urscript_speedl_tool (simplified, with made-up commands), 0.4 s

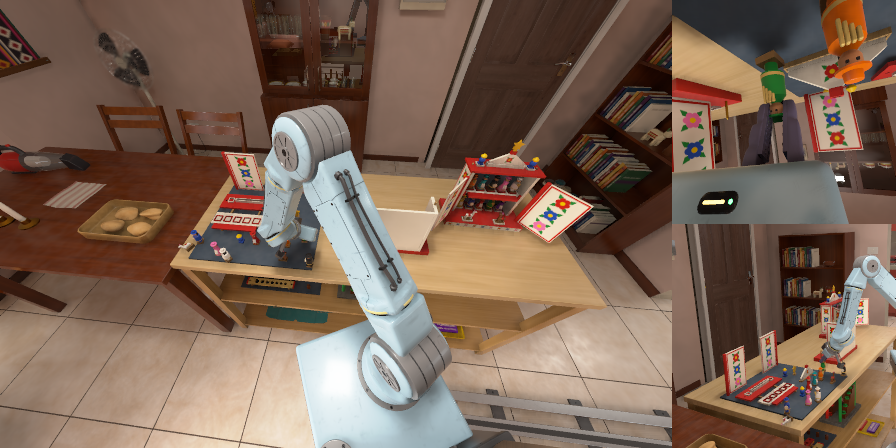R -125 623 512, 20 77 61, -95 0 32, 13. Base. Head -19 49. Camera 711, 0 76 66, 100 0 0

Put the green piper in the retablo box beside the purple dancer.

speedl(in_tool([-0.011, 0.001, -0.010, 0.00, 0.00, 0.00]), a=5)
rq_move(255)
set_base([0.000, 0.000, 0.000])
set_head([0.00, 0.00])
